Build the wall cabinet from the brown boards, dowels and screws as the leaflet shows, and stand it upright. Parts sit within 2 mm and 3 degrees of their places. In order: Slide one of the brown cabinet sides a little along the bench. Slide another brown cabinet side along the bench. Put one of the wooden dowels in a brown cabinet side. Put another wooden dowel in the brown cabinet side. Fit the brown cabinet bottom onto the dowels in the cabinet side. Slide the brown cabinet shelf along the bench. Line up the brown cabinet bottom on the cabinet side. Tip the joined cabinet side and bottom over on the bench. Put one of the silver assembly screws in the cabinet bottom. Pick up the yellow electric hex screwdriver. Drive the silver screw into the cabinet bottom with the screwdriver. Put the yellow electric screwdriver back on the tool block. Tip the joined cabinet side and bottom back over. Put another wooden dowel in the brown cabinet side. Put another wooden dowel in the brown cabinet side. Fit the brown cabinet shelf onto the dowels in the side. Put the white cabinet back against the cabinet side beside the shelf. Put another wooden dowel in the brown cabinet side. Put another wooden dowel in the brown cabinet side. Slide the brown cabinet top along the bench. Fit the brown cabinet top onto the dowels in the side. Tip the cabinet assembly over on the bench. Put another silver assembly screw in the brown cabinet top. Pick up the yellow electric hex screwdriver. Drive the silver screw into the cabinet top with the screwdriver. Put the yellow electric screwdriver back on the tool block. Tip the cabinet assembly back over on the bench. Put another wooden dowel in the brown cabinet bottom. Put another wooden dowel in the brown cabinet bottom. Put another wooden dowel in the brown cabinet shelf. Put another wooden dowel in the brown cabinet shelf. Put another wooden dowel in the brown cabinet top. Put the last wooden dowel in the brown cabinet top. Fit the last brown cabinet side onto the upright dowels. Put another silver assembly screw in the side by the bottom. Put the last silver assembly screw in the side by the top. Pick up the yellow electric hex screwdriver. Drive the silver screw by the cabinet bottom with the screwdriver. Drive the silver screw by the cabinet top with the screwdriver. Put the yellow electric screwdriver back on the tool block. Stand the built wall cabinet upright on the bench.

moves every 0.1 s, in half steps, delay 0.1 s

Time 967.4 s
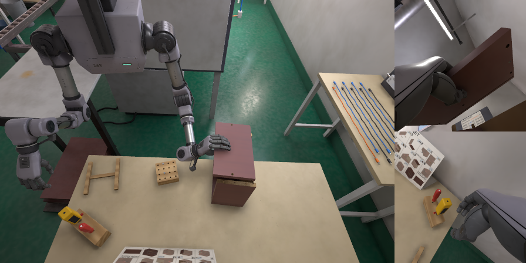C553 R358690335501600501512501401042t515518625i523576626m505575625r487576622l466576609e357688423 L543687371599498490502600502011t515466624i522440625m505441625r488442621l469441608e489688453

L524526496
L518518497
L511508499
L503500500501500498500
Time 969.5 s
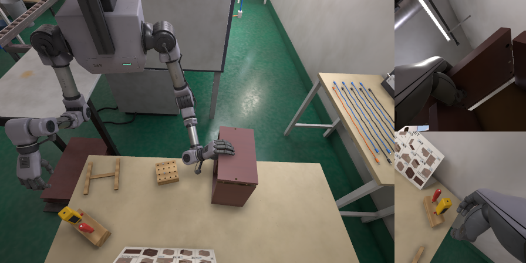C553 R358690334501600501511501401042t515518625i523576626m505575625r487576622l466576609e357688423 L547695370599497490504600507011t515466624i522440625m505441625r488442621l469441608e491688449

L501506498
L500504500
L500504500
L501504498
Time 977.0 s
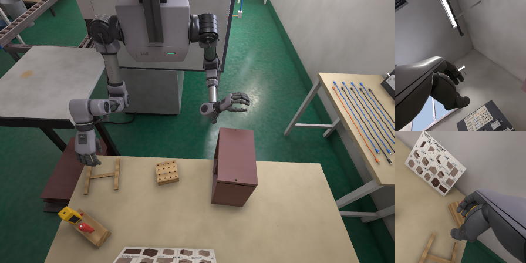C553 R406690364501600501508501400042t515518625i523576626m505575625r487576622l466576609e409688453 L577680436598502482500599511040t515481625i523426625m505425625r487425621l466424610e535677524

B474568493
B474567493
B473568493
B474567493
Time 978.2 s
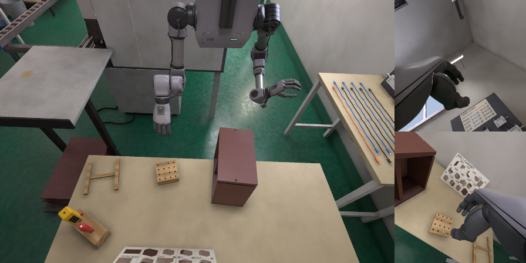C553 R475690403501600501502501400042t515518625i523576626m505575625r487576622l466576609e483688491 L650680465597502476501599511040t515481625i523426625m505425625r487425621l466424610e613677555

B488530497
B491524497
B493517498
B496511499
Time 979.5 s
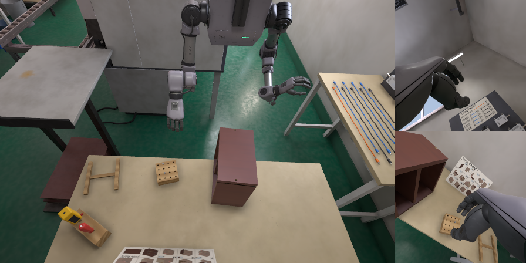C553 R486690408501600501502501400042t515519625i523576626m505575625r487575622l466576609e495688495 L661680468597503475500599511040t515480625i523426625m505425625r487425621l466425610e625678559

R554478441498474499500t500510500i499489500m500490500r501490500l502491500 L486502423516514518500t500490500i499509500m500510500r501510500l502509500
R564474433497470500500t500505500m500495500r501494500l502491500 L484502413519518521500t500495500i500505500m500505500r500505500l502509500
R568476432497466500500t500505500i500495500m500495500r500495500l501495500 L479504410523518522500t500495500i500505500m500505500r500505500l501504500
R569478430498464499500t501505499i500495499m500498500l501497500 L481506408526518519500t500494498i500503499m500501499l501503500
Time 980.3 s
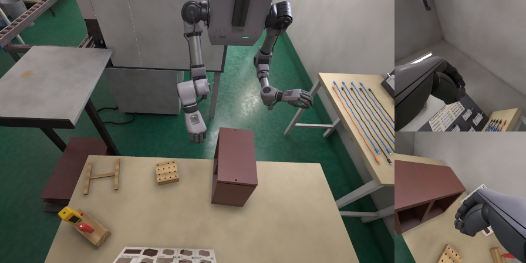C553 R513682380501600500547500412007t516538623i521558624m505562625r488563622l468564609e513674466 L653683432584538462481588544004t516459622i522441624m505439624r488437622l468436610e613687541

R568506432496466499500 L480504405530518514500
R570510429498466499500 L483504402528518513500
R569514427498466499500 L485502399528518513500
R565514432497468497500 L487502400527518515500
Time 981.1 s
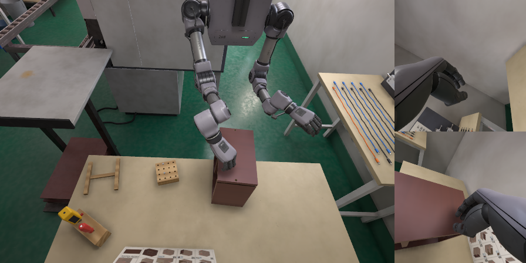C553 R539686354503600498581497441015t515532624i522562625m505562625r488563622l468564609e517652445 L644686390563568464482558579015t515468624i522438625m505438625r488437622l468436610e601689502

L460500414523526516500
L454500417518528515500
L448500425517528514500
R500502500 L441498430518528515500
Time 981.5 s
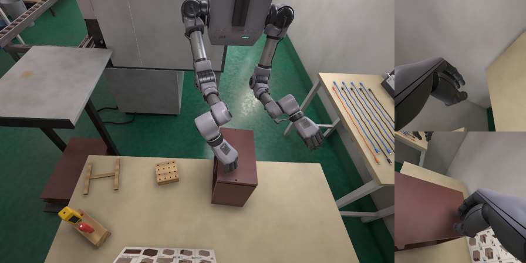C553 R539686354503600498581497441015t515532624i522562625m505562625r488563622l468564609e517652445 L635687372548580464493544590015t515468624i522438625m505438625r488437622l468436610e598683484

L437496435517528514500
L436496439515530513500
L431496445515530513500
L429496451515530513500
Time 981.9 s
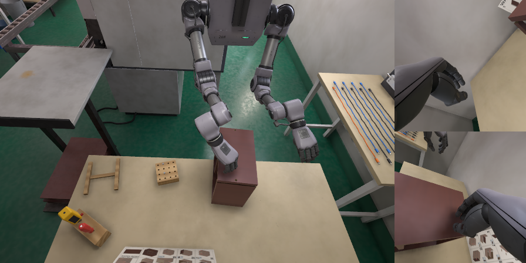C553 R539686354503600498581497441015t515532624i522562625m505562625r488563622l468564609e517652445 L620686359533588467509532594015t515468624i522438625m505438625r488437622l468436610e595676471

L424496457515530513500
L423496464514530512500
L421496470515530510500
L421496476515530510500
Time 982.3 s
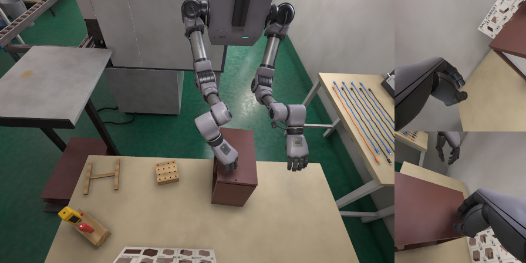C553 R539686354503600498581497441015t515532624i522562625m505562625r488563622l468564609e517652445 L603686350518594471528523593015t515468624i522438625m505438625r488437622l468436610e592668460

L420496480515530510500
L418498486518530510500
L420500493516530509500
L419500500516530509500
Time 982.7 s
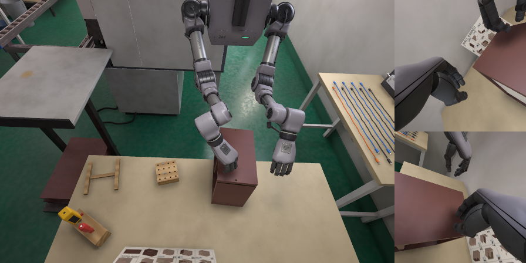C553 R539686354503600498581497441015t515532624i522562625m505562625r488563622l468564609e517652445 L585685347506598481548514587015t515468624i522438625m505438625r488437622l468436610e589659453

L418502507518530507500
L421502510519528505500
L436502511516524506500
L453502510512518505500
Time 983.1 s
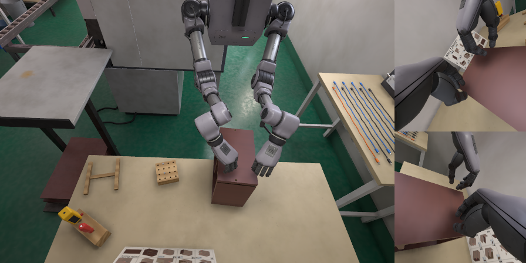C553 R539686354503600498581497441015t515532624i522562625m505562625r488563622l468564609e517652445 L567686349499600494565505576015t515468624i522438625m505438625r488437622l468436610e586650447

L475502505
hold
L500500500
hold
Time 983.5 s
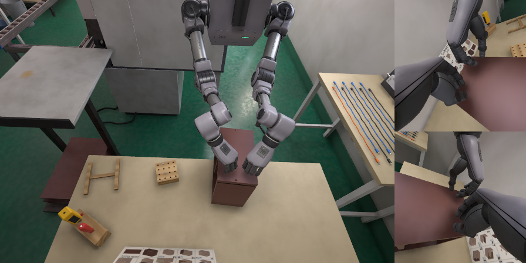C553 R539686354503600498581497441015t515532624i522562625m505562625r488563622l468564609e517652445 L563686350498600498569503572015t515468624i522438625m505438625r488437622l468436610e585648446

hold
R500508500 L500510500
R500518500 L500520500
R500524500 L502524501
R500520500 L503520500
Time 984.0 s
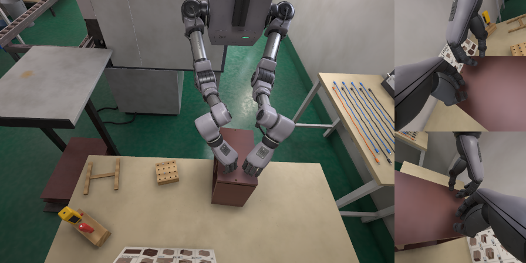C553 R539689354503600498581497441015t515532624i522562625m505562625r488563622l468564609e517653445 L563689350498600498569503572015t515468624i522438625m505438625r488437622l468436610e585649447

R499518502 L500518500
R499518504 L500518503
R498518506 L500520506
R498526509 L502526510
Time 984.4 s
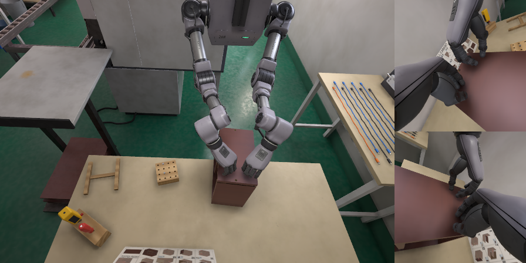C553 R539692354503600498581496441015t515532624i522562625m505562625r488563622l468564609e516654446 L563692350498600497569504572016t515468624i522438625m505438625r488437622l468436610e585649447

R498534512 L503536513
R498540514 L503544515t500501500
R499546517t499497501 L503548518
R500548518t498497501 L502552520
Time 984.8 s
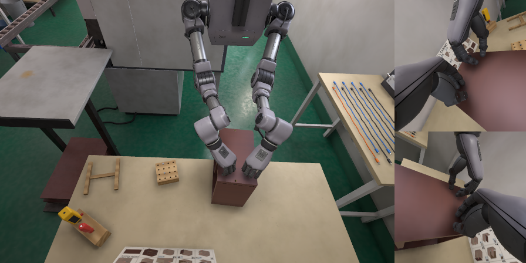C553 R538693353503600497581496441014t516533624i522562625m505562625r488563622l468564609e516655447 L563693350498600497569504572015t516467623i522438625m505438625r488437622l468436610e585651448

R500548518t498496501 Lt499503501
Lt499503502
Rt497495502i500501500 L500548518t500495499i500505498m500502499
Rt498496502i500499500m500499500 Lt501482494i499512496m500506498
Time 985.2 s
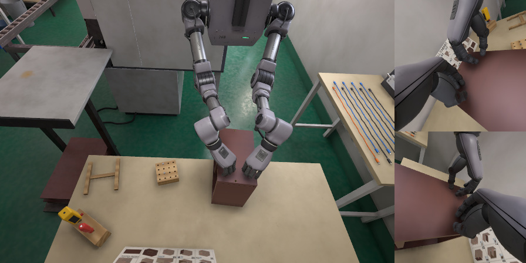C553 R538693353502600497581497441014t516533623i522562625m505562625r488563622l468564609e516655447 L564693350498600497569504572013t516467623i522439625m505438625r488437622l468436610e585651448

Rt500506499i500495499m500497499 Lt503470487i499517493m500509496
Rt501516495i499490497m500495498 Lt503470486i499514494m500508497
Rt501519494i499489496m500495498 Lt503483492i499507498m500502500
R502546520t500515495i500494497 L502544520t503490496i500503500m500499501
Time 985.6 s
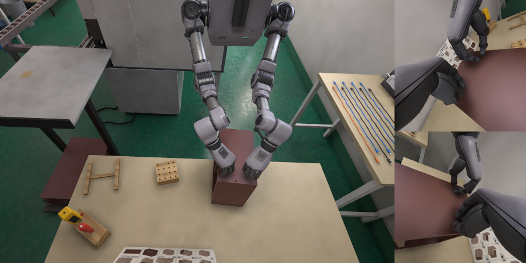C553 R538694353503600497581496441000t516544620i521554622m505556623r488563622l468564609e516655447 L563694350497600496569505572000t514454618i521448621m505446621r488437622l468436610e586652448

R494546526t499487504i501509503m500507502 L502548520t502496500i500500502m500497502
R493548530t499486505i501511504m500508503 L503554521t502500502i500497503m500495503
R494548532t499484505i501512505m500509504 L503556521t501504503i500494503m500494503
R500508513502500501500t498482506i501513505m500508504 L500508513500500500500t501505503
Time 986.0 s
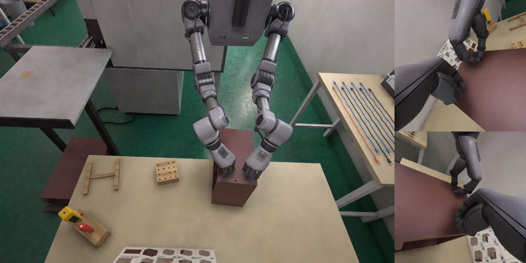C553 R538694354504600495580494441000t516543620i521556623m505559623r488563622l468564609e516657449 L563694349496600495569506572000t515455619i521448621m505445622r488437622l468436610e586652449

R501508511t498480506i501513505m500508504
Rt498482504i501511503
Rt500483503i500503500m500498499
Ri500497499m500496498 L499512507503500500500
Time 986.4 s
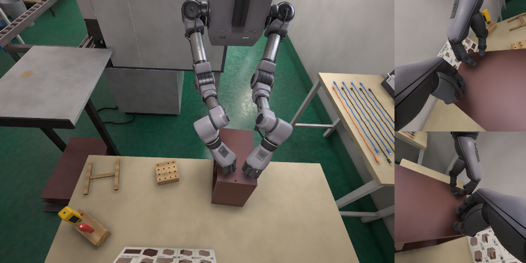C553 R538693354504600495580494441019t515534624i522569627m505566627r488563622l468564609e516656448 L563694350496600495569506572000t516457621i521443623m505441624r488437622l468436610e586652449

Rt500485502i499494498 Lt500505502i500498501m500499501
R493538518504500501500t499485502 L500534513504500498500t500506502i500497501m500498501
R490566531506498502500i500497499m500499500 L502564520505500497500t500507502
R489574535 L502574525t499508503i500496502
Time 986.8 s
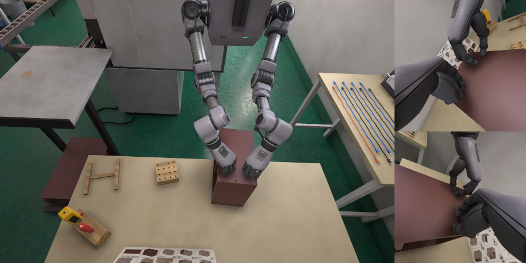C553 R538693354503600496581495441014t516534623i522563625m505563625r488563622l468564609e516657449 L563694349497600495569506572001t517459621i521444623m505441624r488437622l468436610e586652449

R493572536507498501500i500499500 Lm500497501
R495570535t499482504 L503572531t498504502i500497501m500498501
Rt499481504i500498500 Lt499503502
Lt499502502i500497501
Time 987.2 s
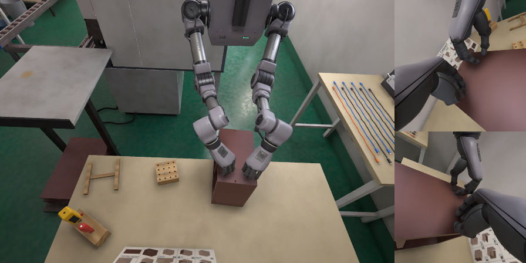C553 R538694354503600496581495441013t515535622i522564625m505562625r488563622l468564609e516657449 L563694349497600495569506572002t517459621i521444623m505441624r488437622l468436610e586652449

R497566531t499480505 L502566528t499499501i500499501m500500501
R497558529t499479505i500498500 L501558527t499493499i500503500m500502500
R499550523t498478505i500497500 L499548523507500498500t500490497i500504499m500503499
R501540517t498476504i500499500 L499536520t500494498m500501500
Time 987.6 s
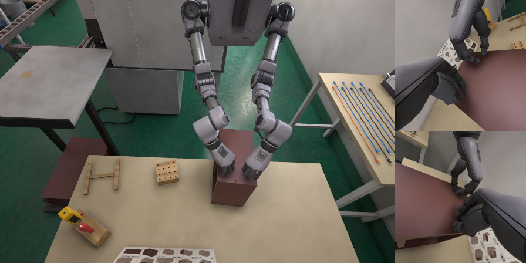C553 R538693354503600497581496441012t516535625i522562625m505562625r488563622l468564609e516656448 L563694349496600496569506572000t516455620i521446622m505442623r488437622l468436610e586652448

R501532514i500501500 L500524518t500500501i500499501m500499501
R499524510t498479501 L498512514t500504502i500497502m500498502
R498504509 L498492512t499506503i500496502m500497502
R495482509t498482500 L497470510t499507502i500496501
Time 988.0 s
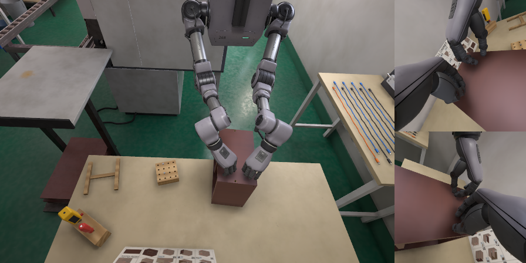C553 R539693354502600499581498442026t514521627i522562625m505562625r488563622l468564609e517654446 L563694350497600498569503572002t516458622i521443624m505441625r488437622l468436610e586650447

R497466503t499492499 L497456503t499510503i500495502m500497501
R501460496t501511499 L501456496i500496501
R501478498t501517499 L501476498t500505501
Rt501515499 Lt500502500
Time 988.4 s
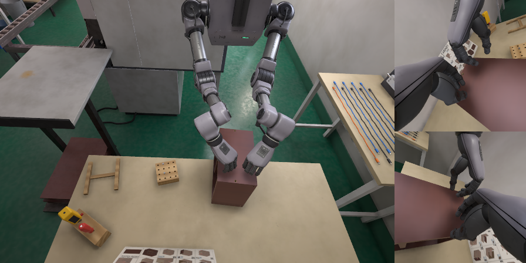C553 R538686354503600499581497442024t514523626i522563625m505562625r488563622l468564609e517653446 L563685351498600498569503572015t515468625i522438625m505438625r488437622l468436610e585649447

Rt501508499
hold
R501496498 L501498498
R502488494t500501499 L501492496
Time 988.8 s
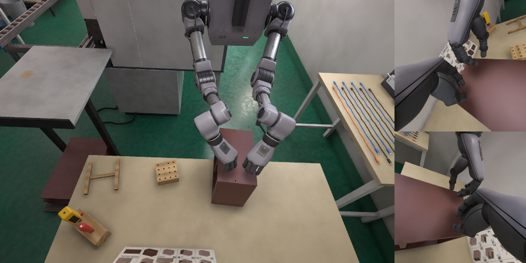C553 R538686355503600499581497442017t515531625i522563625m505562625r488563622l468564609e517653445 L563685351498600498569503572016t515468624i522437625m505438625r488437622l468436610e585648447

R504488493497500500500 L501492493
R501494496 L501496496497500500500
hold
hold
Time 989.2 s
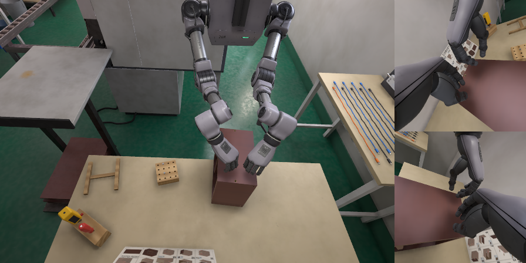C553 R539684354503600498581496442016t515531624i522563625m505562625r488563622l468564609e517652445 L563684350497600497569504572016t515469624i522437625m505438625r488437622l468436610e585648446

hold
hold
hold
R502504501 L500504500
hold
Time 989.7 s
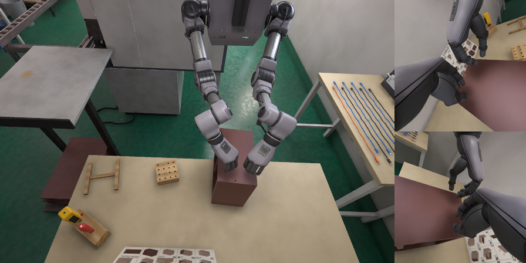C553 R539684354503600498581496442016t515531624i522563625m505562625r488563622l468564609e517652445 L563684350497600497569504572016t515469624i522437625m505438625r488437622l468436610e585648446

L500502500
hold
hold
B497500499
B488502497
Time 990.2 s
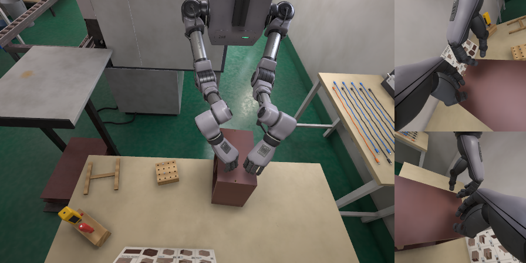C553 R539684354503600497581496442016t515531624i522563625m505562625r488563622l468564609e517652445 L563684350497600497569504572016t515469624i522437625m505438625r488437622l468436610e585648446

B475504494
B461506492
B450507489
B442509487
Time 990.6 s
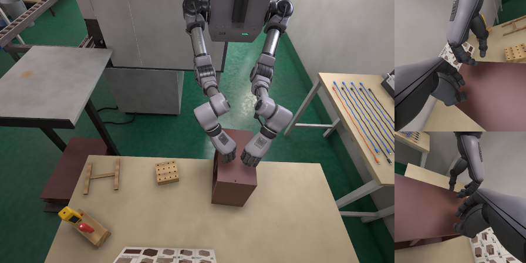C553 R537684369503600497580496440016t515531624i522563625m505562625r488563622l468564609e517652461 L561684365497600497571504571016t515469624i522437625m505438625r488437622l468436610e585648461

B439510486
R502502501 B441509487
L500498497500500500500 B445508488
B452507489
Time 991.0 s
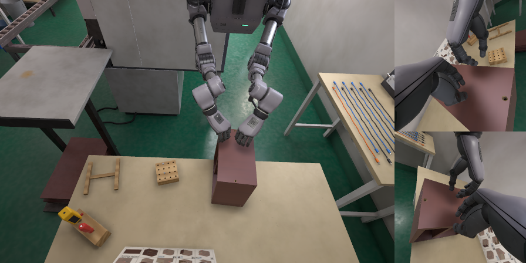C553 R534684395503600497577496437016t515531624i522563625m505562625r488563622l468564609e518652488 L558684390497600497573504568016t515469624i522437625m505438625r488437622l468436610e586648485

B463506492
B477504495
B491502498
hold
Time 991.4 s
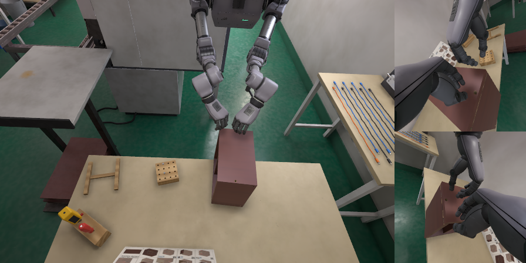C553 R534684408503600497576496435016t515531624i522563625m505562625r488563622l468564609e520652500 L557684402497600498575504566016t515469624i522437625m505438625r488437622l468436610e587648496

hold
hold
hold
hold
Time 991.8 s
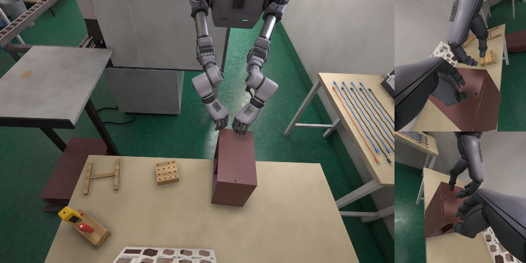C553 R534684407503600497576496435016t515531624i522563625m505562625r488563622l468564609e519652500 L557684401497600498575504566016t515469624i522437625m505438625r488437622l468436610e587648495

hold
R519506490500496500500 L540512489500492500500
R539512481500492500500 L575524479500484500500
R551514477500490500500 L561518483500488500500
R544514479500490500500
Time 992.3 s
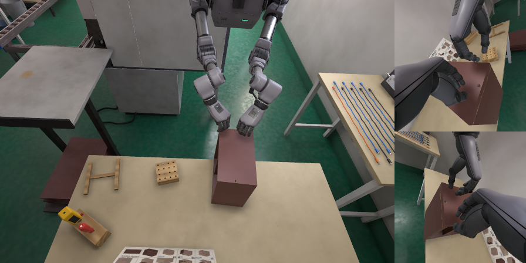C553 R539686404503600498579496438016t515531624i522563625m505562625r488563622l468564609e522646497 L567687398498600497570503572016t515469624i522437625m505438625r488437622l468436610e593650494

R523508488500494500500
R509502495
hold
hold
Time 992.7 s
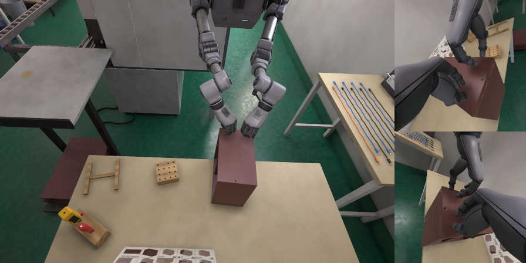C553 R544687402503600498581497441016t515531624i522563625m505562625r488563622l468564609e522642495 L568687398497600497569504572016t515469624i522437625m505438625r488437622l468436610e593650494

L500500500
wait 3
L501498498
R500498500
hold
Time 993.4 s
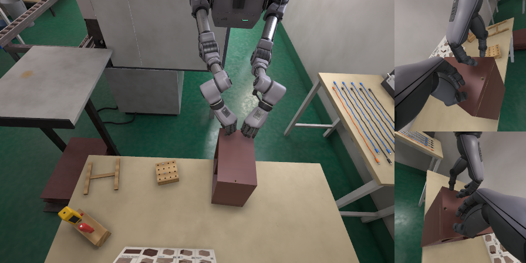C553 R544687402503600498581497441016t515531624i522563625m505562625r488563622l468564609e522642495 L568687398497600497570504572016t515469624i522437625m505438625r488437622l468436610e593650494

hold
hold
R498512499 L500512500
R498522499 L499522502
R500524500 L499524502
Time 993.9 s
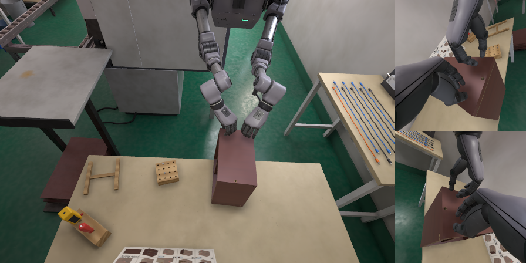C553 R544689402503600498581497441016t515531624i522563625m505562625r488563622l468564609e522642495 L568689398497600497570504572016t515469624i522437625m505438625r488437622l468436610e593650495

R500520500 L499520502
R499518502 L500518500
R499518504 L500520503
R499520507 L502520507
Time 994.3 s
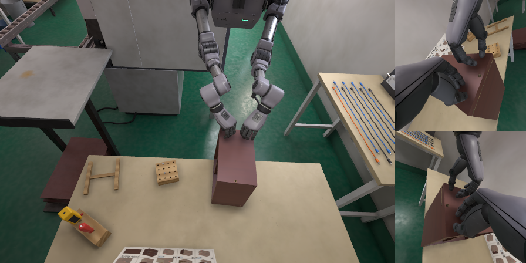C553 R544693402503600498581497441016t515531624i522563625m505562625r488563622l468564609e522643495 L568693398497600497570504572016t515469624i522437625m505438625r488437622l468436610e593651495

R498524509 L502526510
R500534513t499500501 L504536514
R498540514 L503542515
R499544517 L503546515
